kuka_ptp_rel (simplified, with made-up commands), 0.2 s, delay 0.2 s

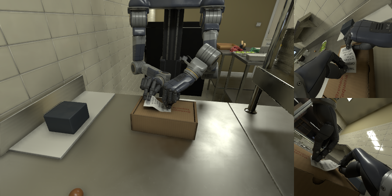R joints -15 3 -26 85 -98 -57 96, 544 -77 107, 83 -25 -50, 48 -14 87, 0, tips 15 39 124, 24 50 125, 7 52 126, -10 43 56, -22 42 50. L joints 1 36 -16 78 40 -78 -40, 563 14 93, 8 -12 -99, -51 85 -14, 0, tips 15 -44 123, 23 -50 125, 6 -49 124, -10 -42 60, -21 -40 54. Torso joints 691. Base. Camera 1100 17 404, -87 -15 -46, -17 99 0

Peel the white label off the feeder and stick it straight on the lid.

R: PTP_REL {A1 -1.22, A2 1.07, A3 -0.73, A4 -0.88, A5 0.95, A6 -3.83, A7 -0.77}
R: SET_middle({middle_x 0.3, middle_y -0.1, middle_z -1.0})
L: PTP_REL {A1 0.32, A2 0.83, A3 0.03, A4 -1.47, A5 1.96, A6 -0.84, A7 -2.90}
L: GRIP(0.2)
L: SET_ring({ring_x 0.0, ring_y -0.5, ring_z -1.0})
L: SET_little({little_x -0.1, little_y -0.4, little_z -0.9})
